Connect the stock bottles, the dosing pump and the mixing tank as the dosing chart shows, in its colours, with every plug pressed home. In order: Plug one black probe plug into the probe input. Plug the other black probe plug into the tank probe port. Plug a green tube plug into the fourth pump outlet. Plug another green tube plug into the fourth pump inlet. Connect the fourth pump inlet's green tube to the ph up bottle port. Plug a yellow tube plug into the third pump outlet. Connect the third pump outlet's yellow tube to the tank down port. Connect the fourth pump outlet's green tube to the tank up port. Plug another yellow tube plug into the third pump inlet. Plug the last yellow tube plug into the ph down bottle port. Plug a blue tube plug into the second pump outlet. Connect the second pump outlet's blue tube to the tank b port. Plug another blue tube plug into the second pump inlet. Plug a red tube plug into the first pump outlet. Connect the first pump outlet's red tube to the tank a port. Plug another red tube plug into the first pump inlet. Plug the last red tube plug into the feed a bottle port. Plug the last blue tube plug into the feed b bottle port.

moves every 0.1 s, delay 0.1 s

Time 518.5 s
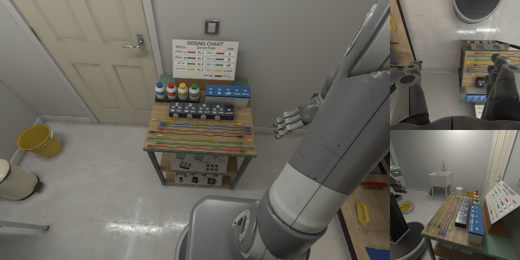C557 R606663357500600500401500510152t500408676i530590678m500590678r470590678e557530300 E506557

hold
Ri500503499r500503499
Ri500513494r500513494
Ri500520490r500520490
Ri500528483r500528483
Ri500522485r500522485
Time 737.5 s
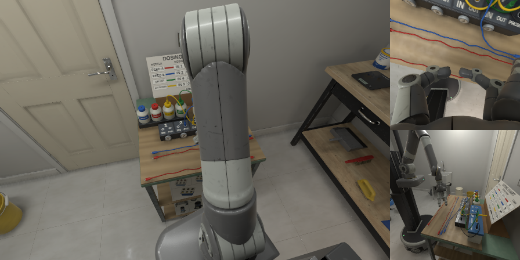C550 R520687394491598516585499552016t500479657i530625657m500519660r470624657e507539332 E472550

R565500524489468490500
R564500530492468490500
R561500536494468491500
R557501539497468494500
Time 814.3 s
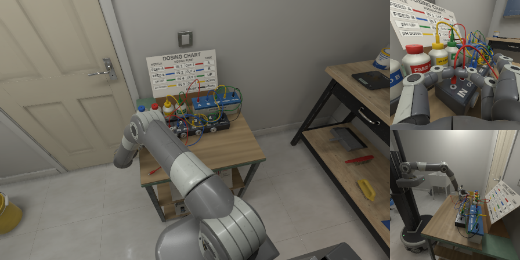C550 R454699429563496577577500437000t500487658i530594676m500508660r470594676e460618355 E472550

R500504500
R499504499
R499503497
R498504495
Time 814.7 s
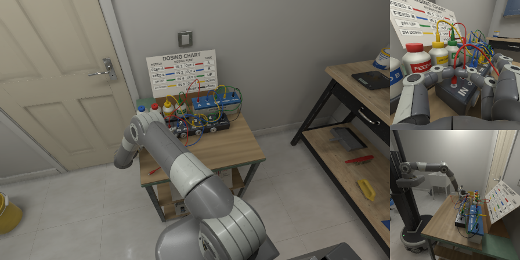C550 R453700429563496577577500437000t500487658i530594676m500508660r470594676e459620355 E472550

R496504494
R496505495
R498506497
R499508497
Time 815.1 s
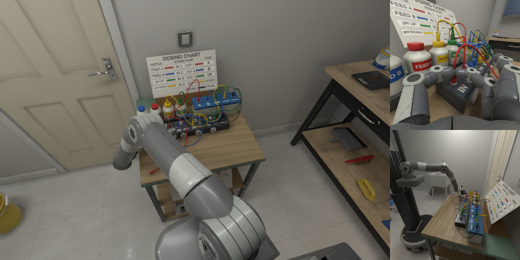C550 R452700428563496577577500437000t500487658i530594676m500508661r470594676e458621354 E472550

R497510496t500516489m500475482e501508500
R497508496
R497508496
hold
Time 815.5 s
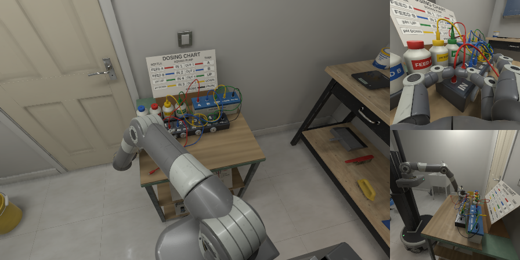C550 R452701428563495577577500437000t500488659i530594676m500509661r470594676e458622354 E472550

R498507496t500517489m500473481
R498505497
R499503498
hold
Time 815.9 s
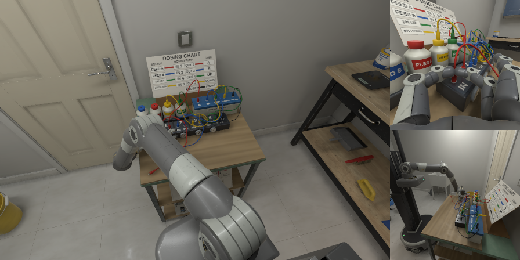C550 R452701428563496577577500437000t500488660i530594676m500508662r470594676e458622354 E472550

R500503498
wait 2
R500502498t500515489i500503499m500475482r500503499
Rt500506494i500514493m500488490r500515492
Rt500496498i500523486m500504496r500521487
Rt500492500i500522486m500510498r500524484
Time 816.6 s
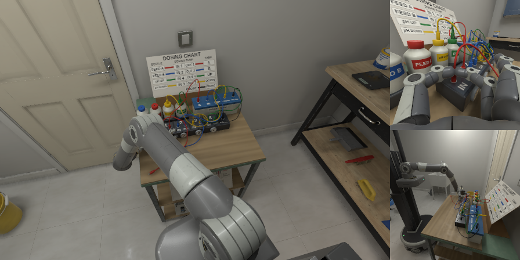C550 R452701428563496577578500437000t500487659i530602673m500508662r470602673e459621354 E472550

R498501497t500491500i500516489m500511499r500518487
R496500496t500492499i500511492
R492498492t500496499m500503501
R490495487t500500499
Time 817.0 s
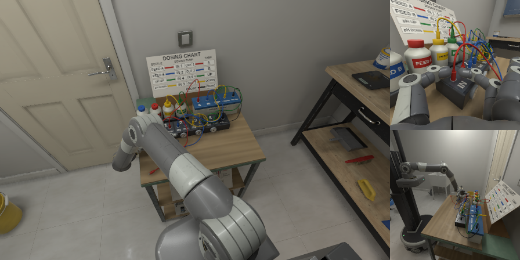C550 R451701427563496578578500437015t500479659i530622659m500518660r470623658e458621353 E472550

R488494483499501501500i500502498r500501499
R488495481497501503500
R492496481493502506500e501481501
R495497479488503510500e511472508
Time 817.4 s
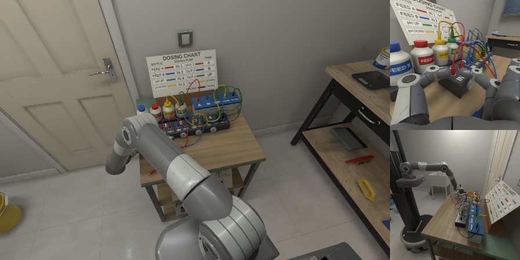C550 R447699420564499577577500436016t500479658i530623659m500519660r470624657e454617350 E472550

R498497476483504514500e521462513
R500496472480505518500e531457517
R500495470478505520500e540457519
R500497469477506521500e546462519
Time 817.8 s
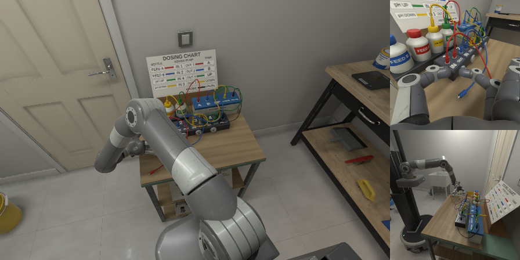C550 R445699409564530571574500433016t500479658i530623659m500519660r470625657e463602355 E472550

R500497470477506521500e551468518
R501497470478506522500e556474518
R502497470478506523500e561481517
R501498470478505523500e565488516
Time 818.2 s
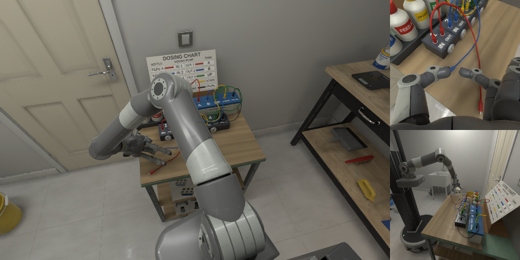C550 R444699394552569550569500427016t500479658i530623659m500519660r470625657e484587363 E472550

R501498470479505523500e568497514
R502499471479506524500e571505512
R503500471479505525500e575513509
R502500471480505524500e574522506
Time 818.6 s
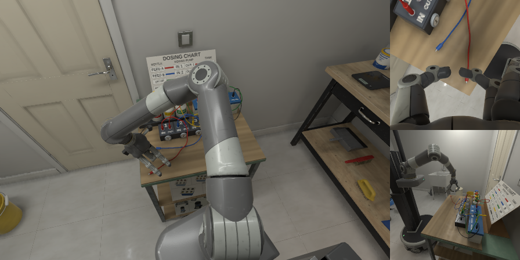C550 R444698380526594521563500422016t500479658i530623659m500519660r470625657e512585368 E472550

R502501474483505522500e567530502
R501504479486504519500e557533499
R501512485490502513500e540531499
R501520491494501508500e521530501
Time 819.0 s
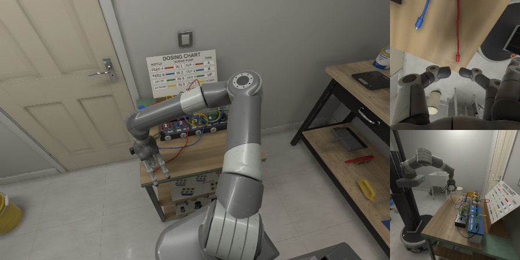C550 R444699367492600495557500418016t500479658i530623659m500519660r470625657e543598369 E472550

R499523497497501504500
R500522499
R500515500
R501507500
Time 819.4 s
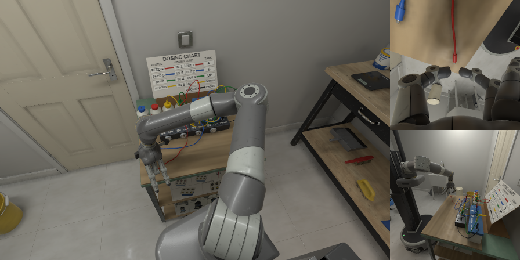C550 R444710365487599491557500418016t500479658i530623659m500519660r470625657e545607370 E472550

hold
R500500500
hold
hold
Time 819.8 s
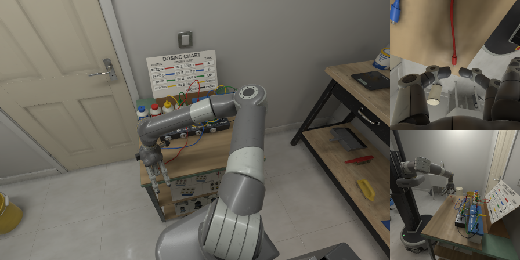C550 R444710366487599491557500418016t500479658i530623659m500519660r470625657e545607370 E472550

hold
R502501501
R503503502
R505508504500499500500
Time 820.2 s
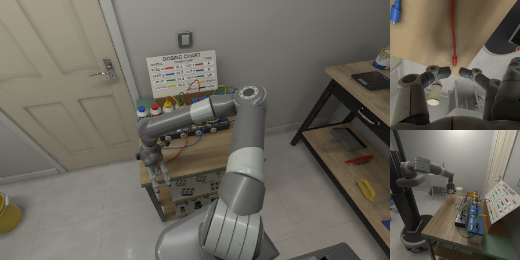C550 R444711366487599491557500417016t500479658i530623659m500519660r470625657e545607370 E472550

R507513505500498500500e507512499
R507517505e507516499
R505517504e505514500
R503513503
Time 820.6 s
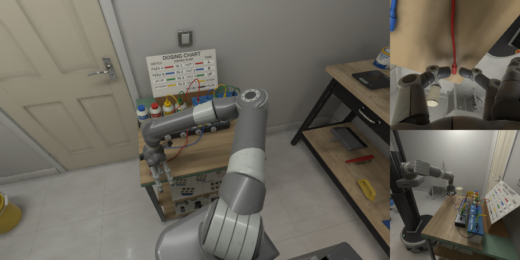C550 R447715368487599491558500419016t500479658i530623659m500519660r470625657e547610370 E472550

R501511501t500504500i500502498m500495500
R500507500
Rt500504500m500495499
Rt500504500m500494499
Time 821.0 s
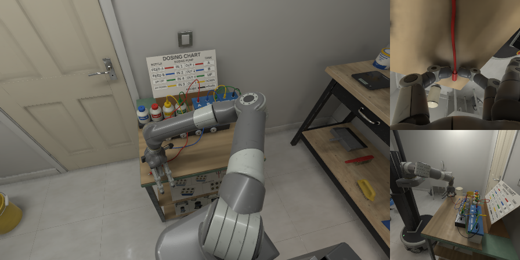C550 R447720368487599491558500419008t500483658i530622660m500514660r470625657e547614370 E472550

Rm500495500
R500501500t500504500m500495500
Rt500499500m500499500
Rt500505497i500501499m500491495r500497503
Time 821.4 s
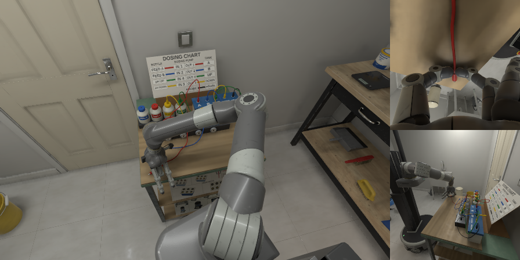C550 R447721369487599491558500418001t500485658i530622660m500510660r470625657e547614370 E472550

Rt500508495i500498502m500488492r500493506
Ri500495504r500493506
Ri500493506m500488493r500492506
Rt500508496i500493506m500487493r500492506
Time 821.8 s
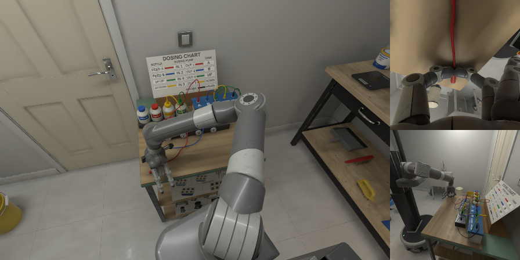C550 R447721368487599491558500418000t500486657i530616665m500508659r470618663e547614370 E472550

Rt500509495i500495504m500486492r500492506
Ri500495503r500492505
Rt500510494m500485490r500492505
Ri500498501m500484490r500492505
